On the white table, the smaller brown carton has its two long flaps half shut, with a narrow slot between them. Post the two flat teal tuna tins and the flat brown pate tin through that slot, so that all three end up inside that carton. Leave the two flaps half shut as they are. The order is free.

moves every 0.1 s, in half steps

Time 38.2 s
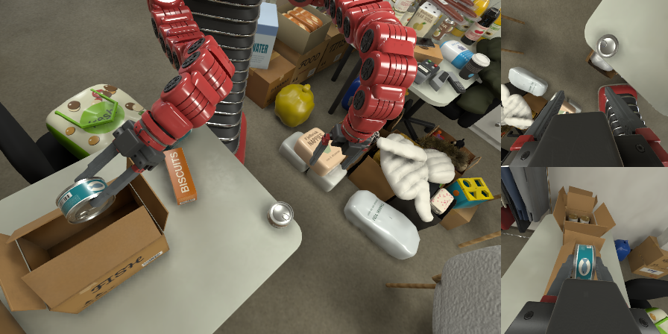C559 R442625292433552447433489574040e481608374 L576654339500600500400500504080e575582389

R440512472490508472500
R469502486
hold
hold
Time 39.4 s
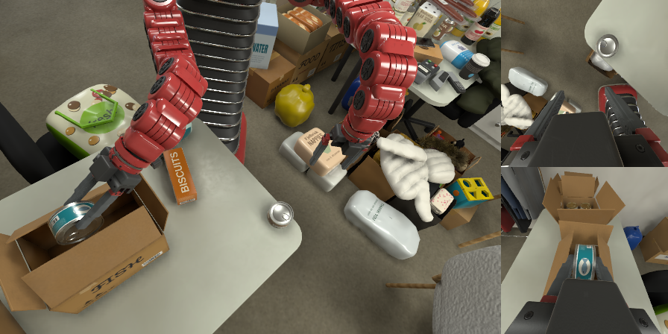C559 R435641288438558447435500576040e472616372 L576654339500600500400500504080e575582389

hold
R497498501
R499496502
hold
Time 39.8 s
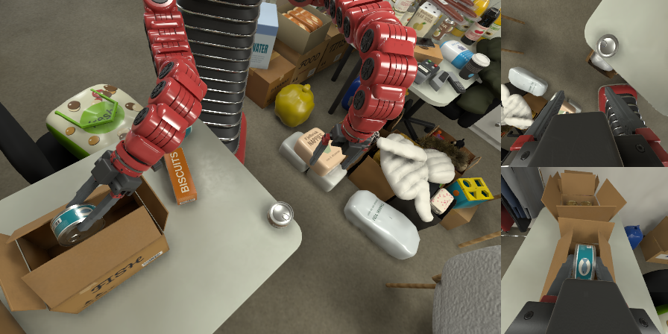C559 R435644288438558447435500576040e472617372 L576654339500600500400500504080e575582389

hold
hold
R497498503500500500514
hold
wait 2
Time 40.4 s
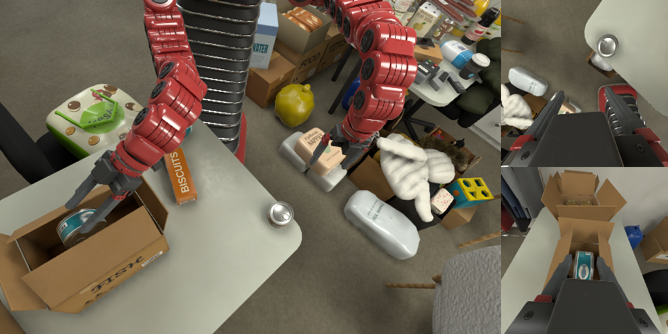C559 R435644288438558447435500576054e472617373 L576654339500600500400500504080e575582389

hold
hold
hold
R499496502
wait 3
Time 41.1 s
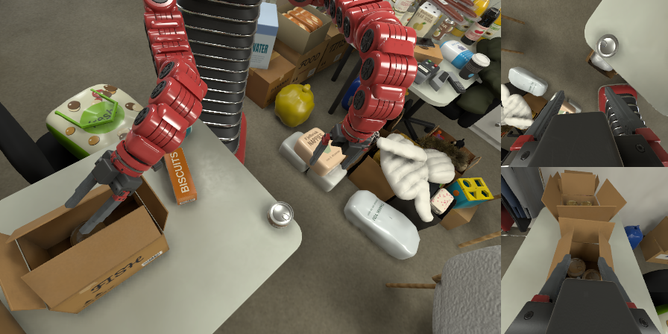C559 R435644288438558447435500576054e472617372 L576654339500600500400500504080e575582389

R497466501500500500526
R506438502499498502500
R537428504499492502500
R575446508501484503500
